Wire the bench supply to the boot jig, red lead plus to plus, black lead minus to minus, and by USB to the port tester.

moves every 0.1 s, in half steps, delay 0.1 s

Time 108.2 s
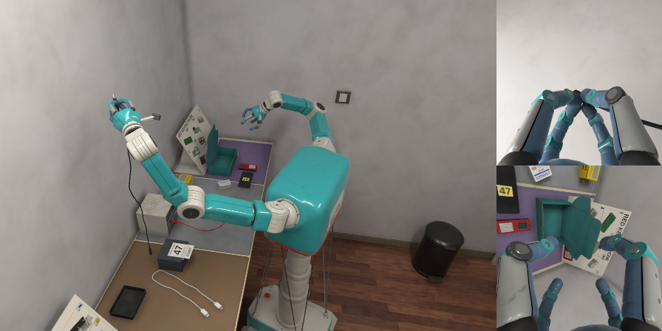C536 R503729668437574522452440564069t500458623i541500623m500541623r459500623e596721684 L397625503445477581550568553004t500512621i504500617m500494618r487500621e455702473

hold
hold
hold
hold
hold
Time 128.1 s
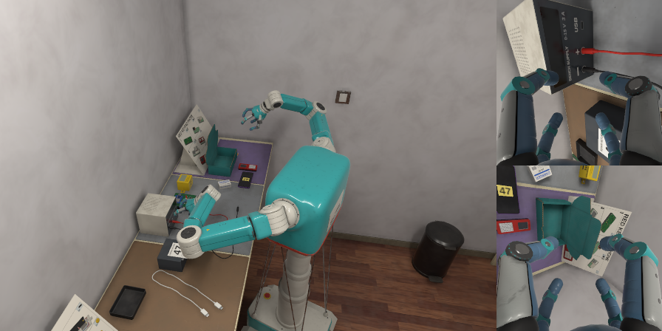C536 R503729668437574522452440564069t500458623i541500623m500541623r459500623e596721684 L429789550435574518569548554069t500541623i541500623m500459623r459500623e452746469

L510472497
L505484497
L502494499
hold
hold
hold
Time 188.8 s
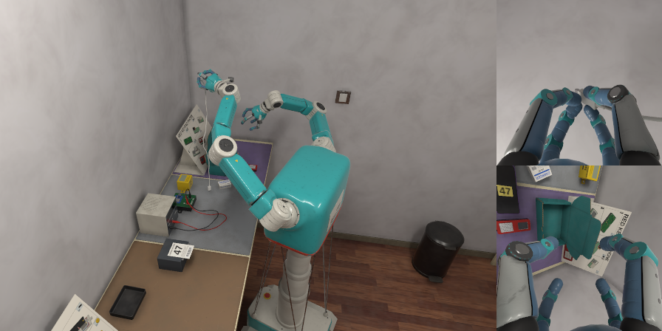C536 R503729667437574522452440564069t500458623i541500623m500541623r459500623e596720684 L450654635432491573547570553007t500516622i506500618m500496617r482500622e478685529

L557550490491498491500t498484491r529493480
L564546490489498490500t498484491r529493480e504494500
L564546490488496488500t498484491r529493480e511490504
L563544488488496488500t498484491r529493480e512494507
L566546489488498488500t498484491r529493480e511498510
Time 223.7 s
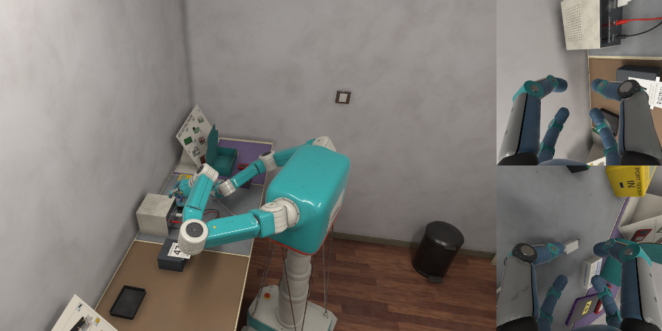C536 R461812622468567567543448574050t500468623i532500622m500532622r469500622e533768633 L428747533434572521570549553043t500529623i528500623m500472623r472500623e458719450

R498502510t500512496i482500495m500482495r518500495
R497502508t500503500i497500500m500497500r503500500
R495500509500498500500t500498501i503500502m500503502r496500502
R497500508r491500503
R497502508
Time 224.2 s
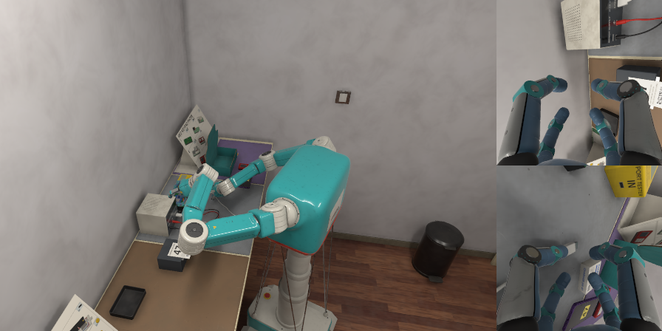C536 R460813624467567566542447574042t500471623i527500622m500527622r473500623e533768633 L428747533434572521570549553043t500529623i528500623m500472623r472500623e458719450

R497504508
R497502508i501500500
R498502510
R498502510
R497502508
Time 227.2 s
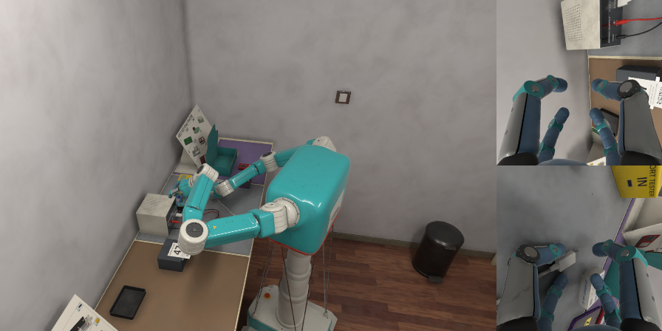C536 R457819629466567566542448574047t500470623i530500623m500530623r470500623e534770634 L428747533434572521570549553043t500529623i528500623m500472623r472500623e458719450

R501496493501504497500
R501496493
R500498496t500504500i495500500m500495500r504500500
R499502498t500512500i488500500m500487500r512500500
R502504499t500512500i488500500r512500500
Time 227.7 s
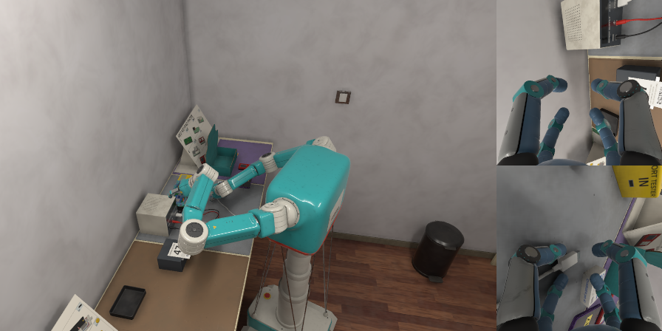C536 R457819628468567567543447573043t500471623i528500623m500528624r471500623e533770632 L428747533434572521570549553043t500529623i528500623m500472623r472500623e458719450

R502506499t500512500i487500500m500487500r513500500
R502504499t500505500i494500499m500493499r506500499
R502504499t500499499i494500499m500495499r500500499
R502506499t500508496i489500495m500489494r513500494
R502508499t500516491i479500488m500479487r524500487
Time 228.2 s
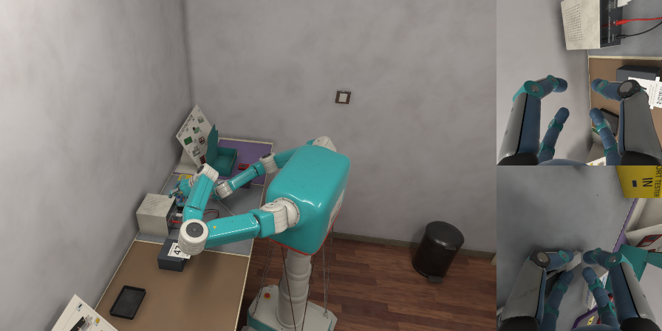C536 R457821628468567567543447573019t500481623i515500623m500514623r481500623e533771631 L428747533434572521570549553043t500529623i528500623m500472623r472500623e458719450

R502508499t500522487i473500480m500473480r531500480
Ri480500484m500480484
R502506499i482500486m500483487
hold
hold
R499492503
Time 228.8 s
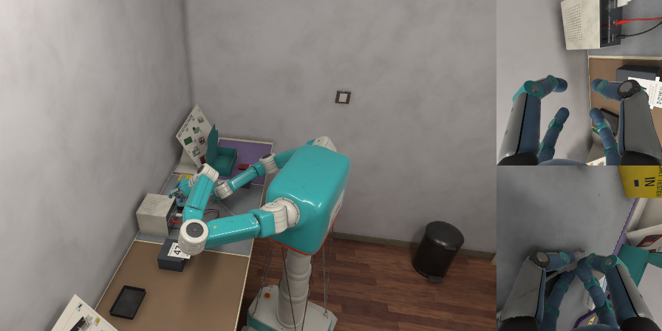C536 R457821628468567567543447573007t500483622i506500618m500504617r483500622e533771631 L428747532434572521570549553043t500529623i528500623m500472623r472500623e458719450

R496476506498496501500
R484460519501480502500
R477458531501464502500
R472466538501450502500e525474575
R465478539501444502500e532472576
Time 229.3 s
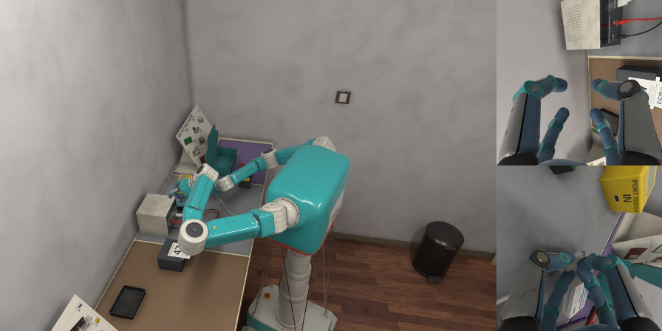C536 R453814633456567560528447580007t500484622i506500618m500504617r483500622e535768638 L428747533434572521570549553043t500529623i528500623m500472623r472500623e458719450

R465490539501442502500e533474569
R466496536499442503500e533476560
R464500535499442503500e527476547
R460506532499444503500e515476531
R459512526499452503500
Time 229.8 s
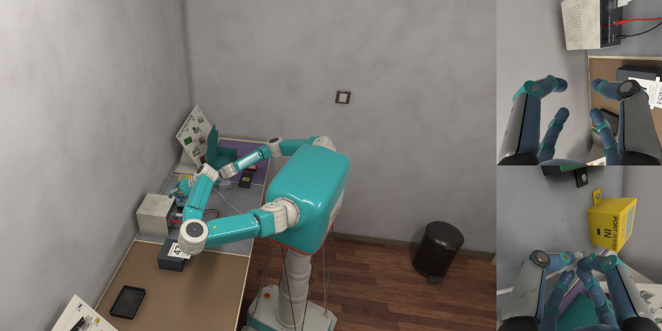C536 R442814642430566529484447583007t500484622i506500618m500504617r483500622e543761655 L428747533434572521570549553043t500529623i528500623m500472623r472500623e458719450

R461512521501462502500
R469510515501480502500
R478506506
R489504501500498500500
R498500501
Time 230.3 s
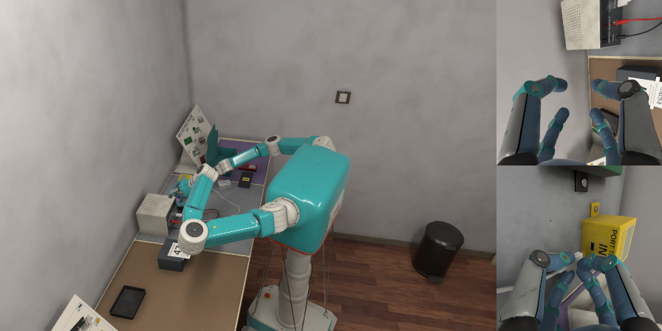C536 R434817646425565512467446577007t500484622i506500618m500504617r483500622e540758654 L428747533434572521570549553043t500529623i528500623m500472623r472500623e458719450

hold
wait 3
R501496497
R497494495
R497492493
R495490494
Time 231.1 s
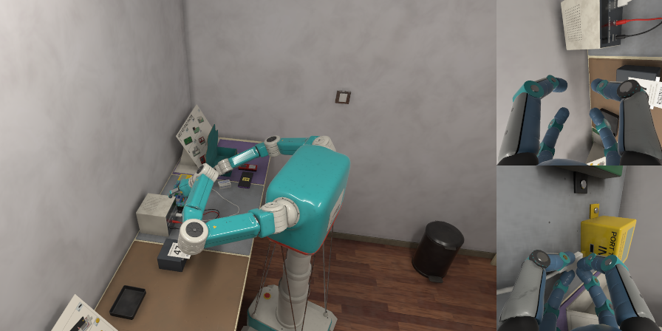C536 R433817646425565512466446577007t500484622i506500618m500504617r483500622e540758654 L428747533434572521570549553043t500529623i528500623m500472623r472500623e458719450

R495490494
R495490494503498501500
R497492493
R497492493
R496492495
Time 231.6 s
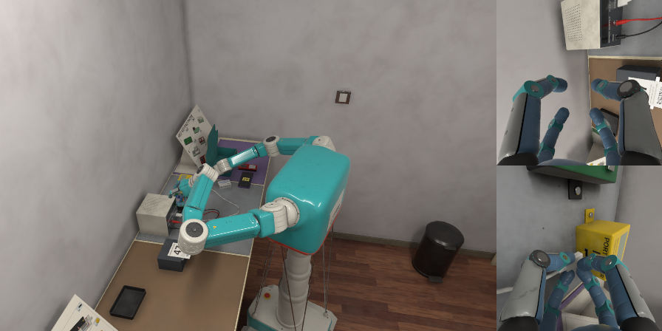C536 R431815644425565512466445576007t500484622i506500618m500504617r483500622e538757652 L428747533434572521570549553043t500529623i528500623m500472623r472500623e458719450

hold
R498498501
R499500503
R499500503
R499500503
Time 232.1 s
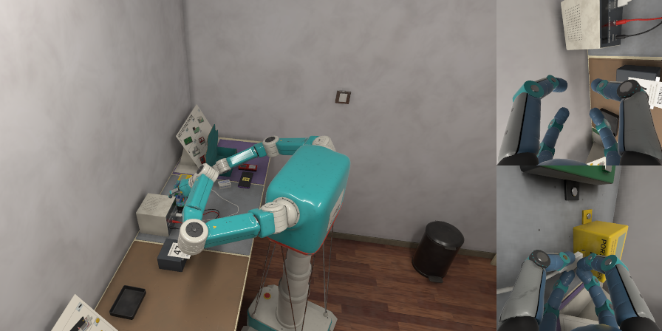C536 R430815644425565512466445576007t500484622i506500618m500504617r483500622e537757651 L428747533434572521570549553043t500529623i528500623m500472623r472500623e458719450

hold
R499498503
R499500503
R499500503
R498500501
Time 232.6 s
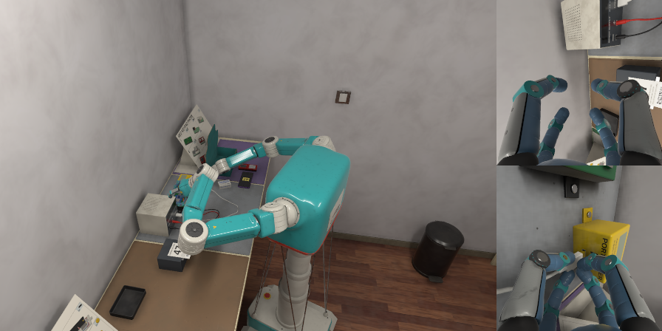C536 R430816645425565512466445576007t500484622i506500618m500504617r483500622e537757651 L428747533434572521570549553043t500529623i528500623m500472623r472500623e458719450

R498498501
R499498503
R499498503
R498498501
R498498501
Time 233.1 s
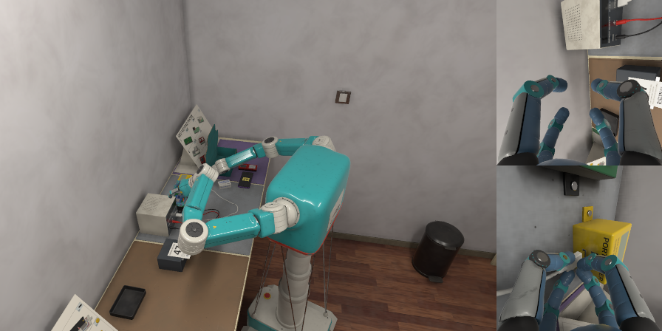C536 R429816646425565512466445576007t500484622i506500618m500504617r483500622e536757650 L428747533434572521570549553043t500529623i528500623m500472623r472500623e458719450

R497498504
R497500504
R502496499
hold
hold
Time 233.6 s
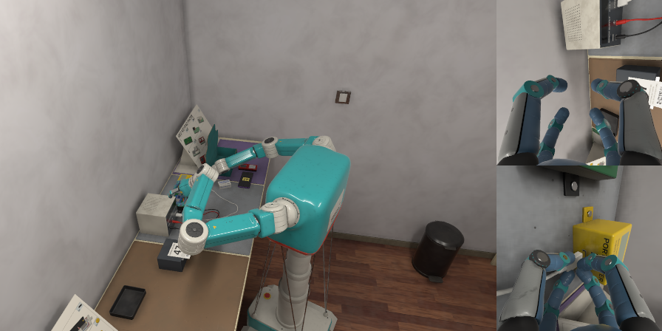C536 R429817646425565512465445576007t500484622i506500618m500504617r483500622e536757649 L428747533434572521570549553043t500529623i528500623m500472623r472500623e458719450

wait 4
R500496500
hold
R499496498
hold
R497496499
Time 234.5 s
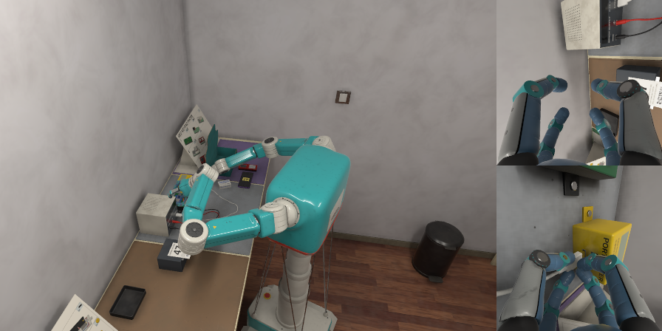C536 R429817646425565512465446576007t500484622i506500618m500504617r483500622e536757649 L428747533434572521570549553043t500529623i528500623m500472623r472500623e458719450

R496496500
R496496500
R494496501
R492496502
R491496500
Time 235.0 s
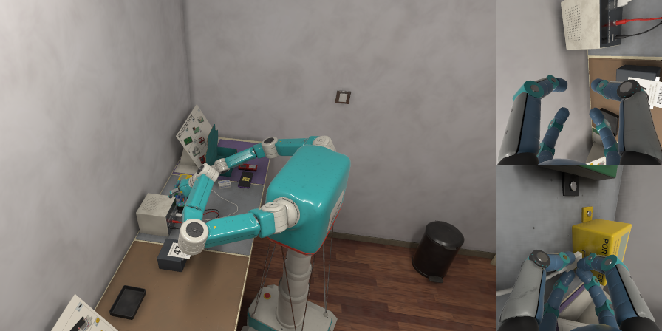C536 R428817646425565512465446576007t500484622i506500618m500504617r483500622e535757648 L428747533434572521570549553043t500529623i528500623m500472623r472500623e458719450

R489496501
hold
R489496501
R487496502
hold
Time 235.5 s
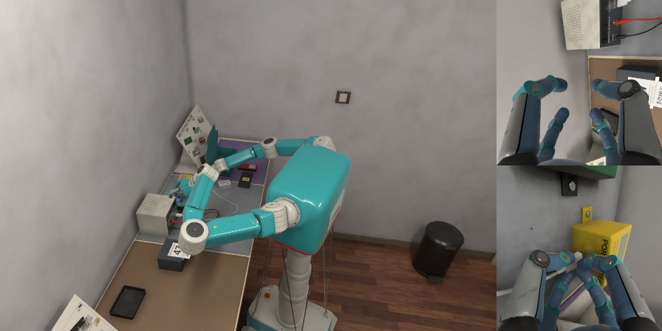C536 R428817646425565512465446576007t500484622i506500618m500504617r483500622e535757647 L428747532434572521569549553043t500529623i528500623m500472623r472500623e458719450

R486496502
R484496503t500520489r530499480
R498498501500500500500
R500498500
hold
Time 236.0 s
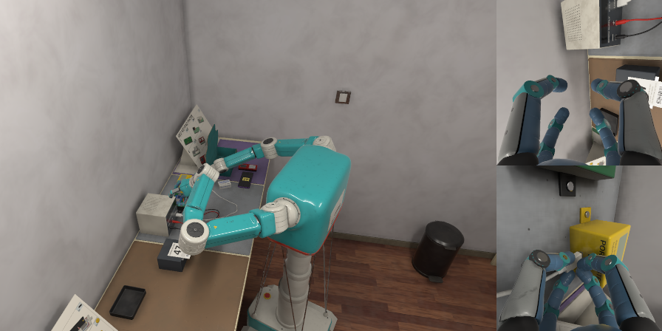C536 R427816646425566512465446576007t500484622i506500618m500504617r483500622e534757647 L428747532434572521569549553043t500529623i528500623m500472623r472500623e458719450

R500496500501500502500
hold
hold
Rt500522487i481500486m500482486r531500479
R498496501501500502500t500523486i480500485m500481485r532500478
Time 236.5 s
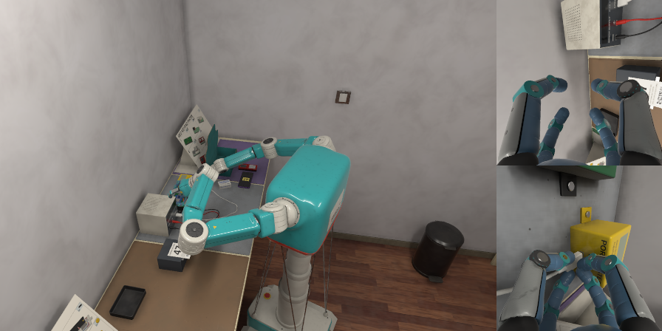C536 R427817646425565512465446576007t500484622i506500618m500504617r483500622e535757647 L428747533434572521570549553043t500529623i528500623m500472623r472500623e458719450

R496496500i480500484
R494496501r532500477
R492496502503500501500
R489496501
R489496501
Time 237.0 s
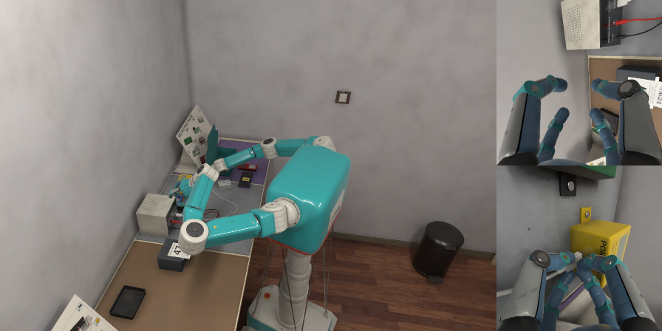C536 R427816646425565513465445576007t500484622i506500618m500504617r483500622e534757647 L428747532434572521569549553043t500529623i528500623m500472623r472500623e458719450

R490496503
R490496503
R487498502
R486498502
R486498502
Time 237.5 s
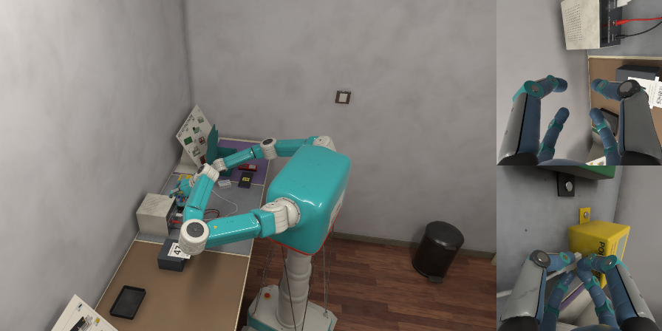C536 R426816646425565513465445576007t500484622i506500618m500504617r483500622e533757645 L428747532434572521569549553043t500529623i528500623m500472623r472500623e458719450

R484498503
R482498504
R482498504
R498500501500500500500
R499498503501500502500
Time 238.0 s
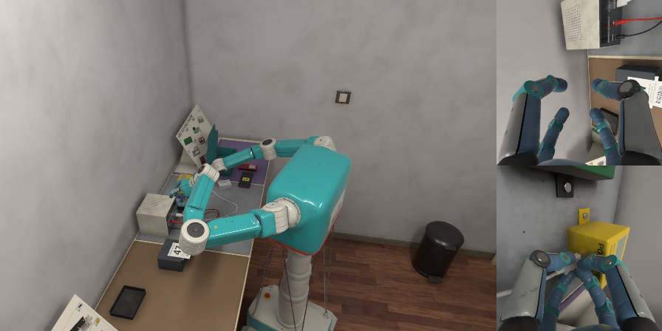C536 R426816646426566513465445576006t500484622i506500618m500504617r482500622e532757644 L429747532434572521569549553043t500529623i528500623m500472623r472500623e458719450

R497500504501500502500
hold
hold
hold
R502498504501500502500t500520488i482500487m500483487r530500480
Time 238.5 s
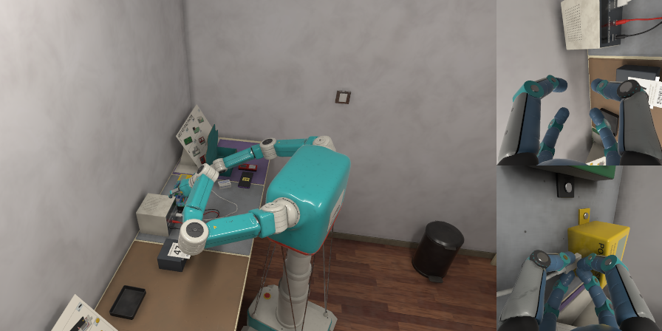C536 R426816646426566513465445576006t500484622i506500618m500504617r483500622e533757645 L428747532434572521570549553043t500529623i528500623m500472623r472500623e458719450

R505496502t500517491i487500491m500487492r526500485
R508498503t500514493i490500493m500490494r523500487
R508498503t500512494i492500495m500493495r521500489
Rt500511494i493500495m500494496r519500490
Rt500511495i494500497m500495497r517500492
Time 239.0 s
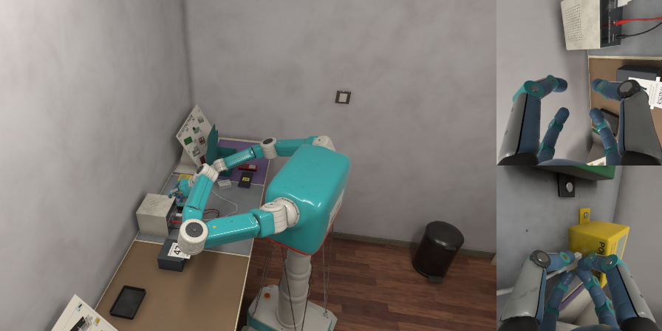C536 R427816646425565513465444576008t500483622i507500619m500505618r482500623e534757647 L428747533434572521570549553043t500529623i528500623m500472623r472500623e458719450

Rt500510495i495500497m500496498
Rm500497498r516500492
Rt500508497i496500498m500497499r512500495
R507498501t500503499i499500499m500499499r504500498
Rt500499500i501500500m500500499r499500500
R509498500t500498500i502500500m500502500r498500500
R511498499t500497499i503500500m500503500r497500499
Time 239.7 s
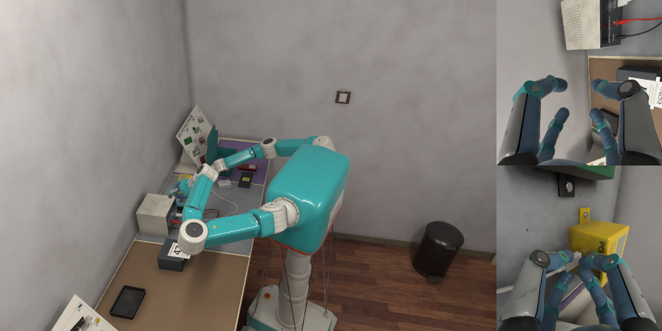C536 R427816646425565513465444576012t500481623i509500619m500506619r480500624e535757647 L428747533434572521570549553043t500529623i528500623m500472623r472500623e458719450

R511498499t500497499i504500500m500504500r496500499
R511496499t500490499i514500502m500516502r490500499
R513492498t500489500i515500503m500517504r492500500
R516486497t500494501i514500503m500516504r495500501
R522478494t500499501
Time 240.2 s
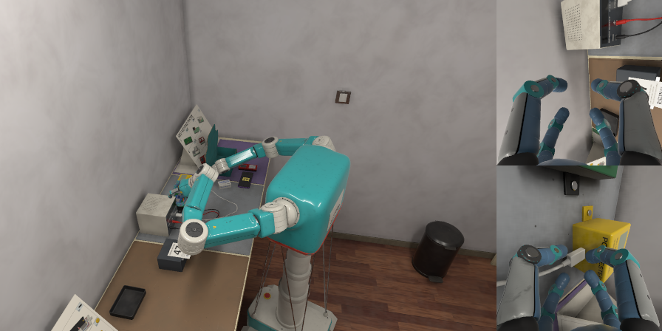C536 R430816646425565513465444576037t500470623i522500621m500521621r472500623e537757650 L428747533434572521570549553043t500529623i528500623m500472623r472500623e458719450

R527474496t500497500i509500501m500510501r495500500
R529476495t500489500i515500501m500516501r487500500
R531480494t500480500i522500501m500522501r480500500
R538478495500498500500t500479500i523500500m500523500r478500500
R548474499500494500500e536484543
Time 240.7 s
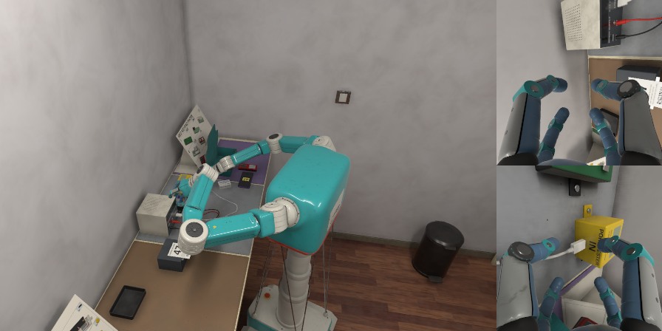C536 R437810644425565513465444575072t500456624i542500624m500542624r458500624e542756657 L428747533434572521570549553043t500529623i528500623m500472623r472500623e458719450

R556476506499488498500e544474550
R561478515500484496500
R564484523499478494500m500501500
R561486526498474492500
R562488528498472492500
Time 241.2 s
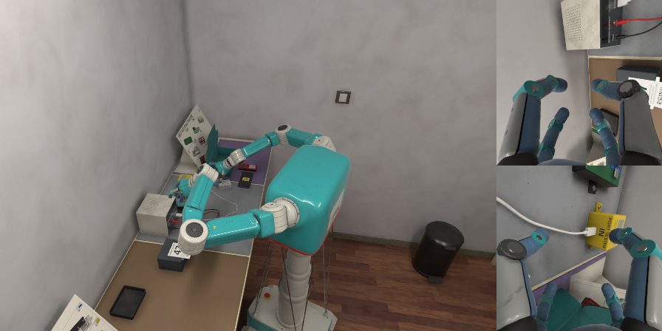C536 R453806648427568502453446570095t500446623i554500623m500554623r446500623e555749670 L428747533434572521570549553043t500529623i528500623m500472623r472500623e458719450

R561490526498472492500
R560494524499474494500
R559498521499478494500e532450520
R554506512500484496500e529464515
R543508502501490497500e522484509
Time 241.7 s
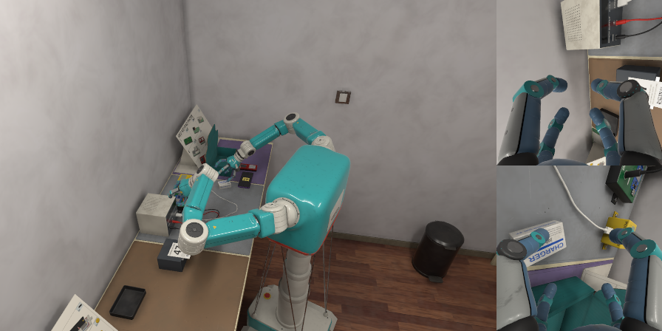C536 R469805654433572485435451557095t500446623i554500623m500554623r446500623e567736679 L428747533434572521570549553043t500529623i528500623m500472623r472500623e458719450

R531510496501494497500e519498507
R522508496
R512502497
hold
hold
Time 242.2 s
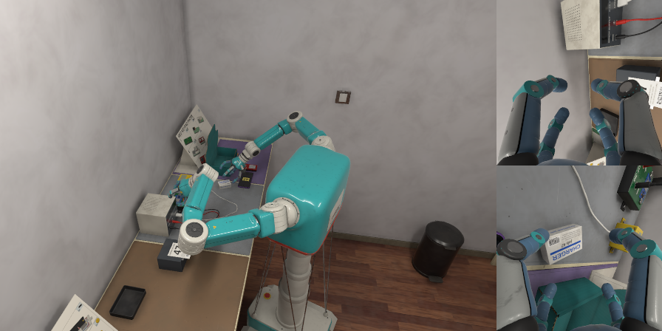C536 R476807653434573483432451555095t500446623i554500623m500554623r446500623e571734681 L428747533434572521570549553043t500529623i528500623m500472623r472500623e458719450

hold
R495500498t500503500i497500500m500498500r502500500
R488504494t500507500i491500500m500492500r508500500
R485510492498498501500t500502500i498500500m500498500r501500500
R484516490t500505500i493500500m500493500r506500500
R484518490500496500500t500499500i502500500m500501500r499500500
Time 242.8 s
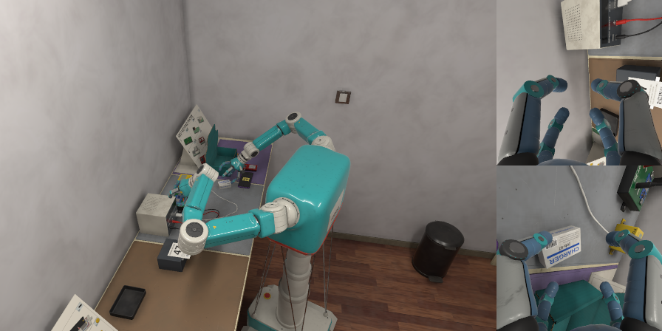C536 R473809652434573482432452554086t500450623i549500623m500549623r450500623e569736680 L428747533434572521570549553043t500529623i528500623m500472623r472500623e458719450

R485522487499496498500t500501500i496500500m500496500r505500500
R487520491t500498500i503500500m500502500r499500500
R492518493500498500500m500502500
R496512497
R500508500t500504500i495500500m500495500r504500500
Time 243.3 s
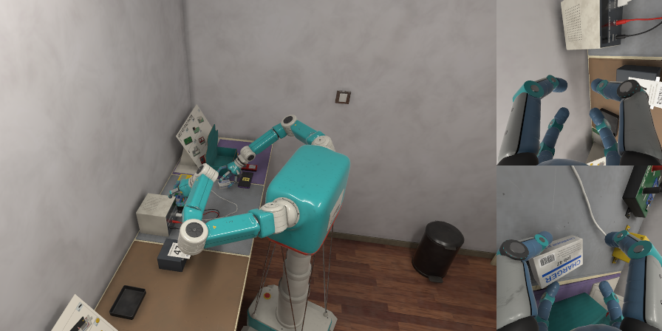C536 R469815650435573480430452553085t500450623i549500623m500549623r451500623e564739677 L428747533434572521570549553043t500529623i528500623m500472623r472500623e458719450

R502504499t500512500i488500500m500488500r512500500
R504502498t500512500i488500500
Rt500511500i488500500m500488500r512500500
R504500500t500509500i491500500m500492500r509500500
Rt500503499i496500499m500496499r505500499
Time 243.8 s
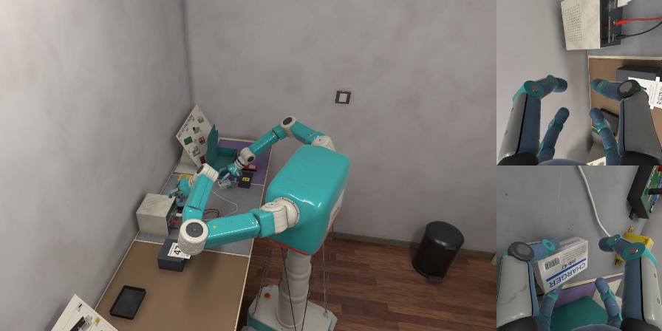C536 R469817650435573480430452553064t500461624i539500623m500538623r461500624e563740677 L428747533434572521570549553043t500529623i528500623m500472623r472500623e458719450

R504500500t500506498i493500498m500493498r510500497
Rt500508497i491500497m500491497r514500496
R504498500
R503498501i496500499r512500497
hold
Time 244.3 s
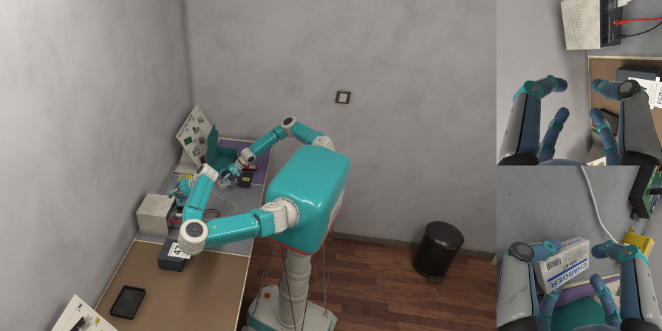C536 R470817650435573480430452553052t500462623i527500621m500527621r462500623e564741677 L428747533434572521570549553043t500529623i528500623m500472623r472500623e458719450

hold
R489498501
R475496503
R460496504500502500500
R449498504500506500500
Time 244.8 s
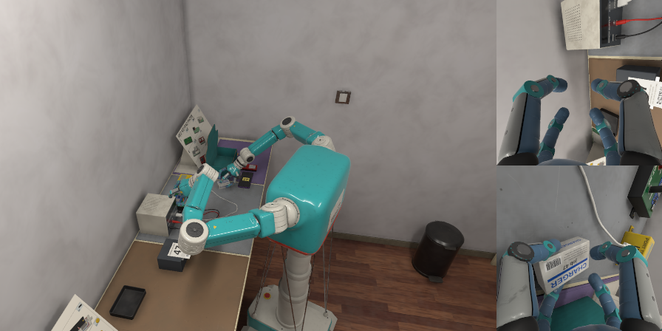C536 R468817651435573480430452553050t500462623i526500620m500526620r463500623e561740676 L428747533434572521570549553043t500529623i528500623m500472623r472500623e458719450

R443498505500510500500e453508471
R439496507500512500500
R439496507500512500500
R439496507501512502500
R448496507501508502500
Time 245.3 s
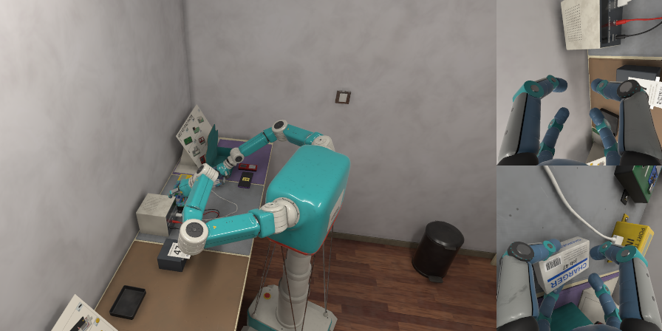C536 R452817652434574485434453559050t500462623i526500620m500526620r463500623e549743668 L428747533434572521570549553043t500529623i528500623m500472623r472500623e458719450

R458496505500506500500
R470498503
R479498503
hold
R498496501
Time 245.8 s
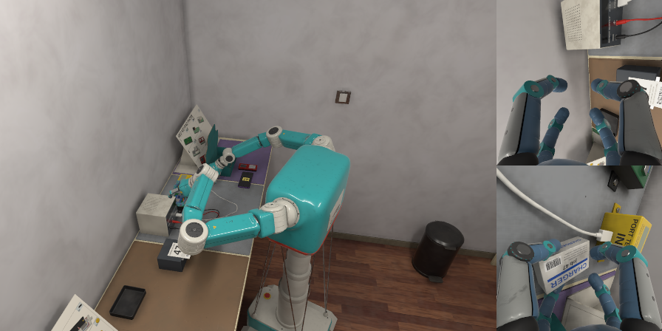C536 R441817654433574488437453562050t500462623i526500620m500526620r463500623e542748661 L428747533434572521570549553043t500529623i528500623m500472623r472500623e458719450

hold
hold
R499494498t500506499r509499498
R496492497t500502500r503500500
R496492497t500499500i501500500m500501500r499500500
R499490498t500498500i502500500m500502500r498500500
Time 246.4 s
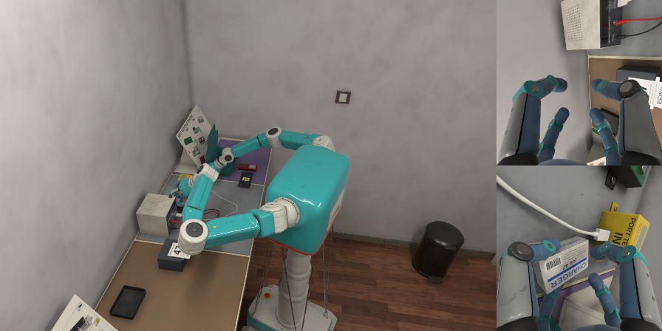C536 R440817654433573488437452562051t500461623i526500620m500526620r462500623e542748660 L428747533434572521570549553043t500529623i528500623m500472623r472500623e458719450

R510482502t500497499i504500500m500504500r497500499
R525472506t500496500i505500501m500505501r497500500
R544464508t500491500i516500502m500517502r491500500e528450540
R558458510t500494500i516500502m500516502r493500500
R569454514499502494500t500497500i513500501m500514501r496500500
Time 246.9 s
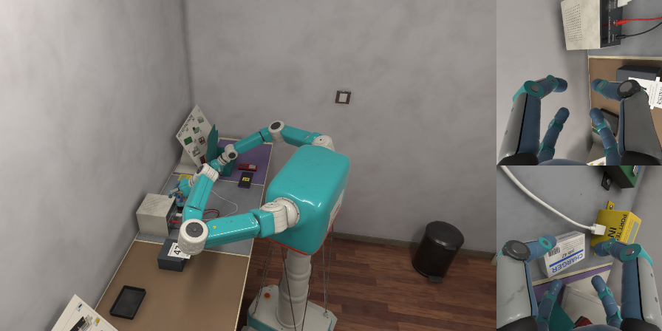C536 R446811655433573489437452562068t500454623i536500622m500536622r455500623e545742665 L428747533434572521570549553043t500529623i528500623m500472623r472500623e458719450

R573456518498506487500i507500500
R574458525499510483500i504500500
R572460530499510480500t500505501i495500501m500495501r505500501
R567462539499512479500t500513501i488500501m500488501r512500501
R563464548500514476500t500512500r512500500e538456515
